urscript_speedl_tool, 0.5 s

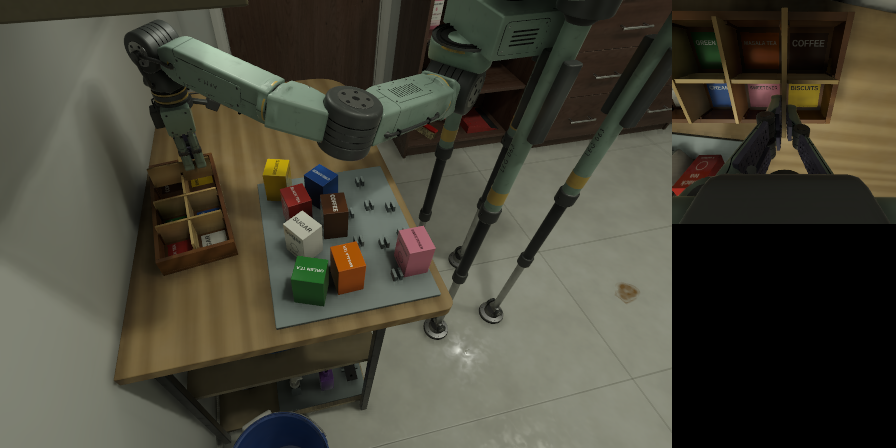R -312 521 642, -1 100 -1, -36 0 93, 4. Base. Camera 1410, 0 75 66, 100 -1 0

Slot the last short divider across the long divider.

speedl(in_tool([0.002, 0.000, 0.022, 0.01, -0.02, 0.00]), a=5)
rq_move(255)
set_base([0.000, 0.000, 0.000])
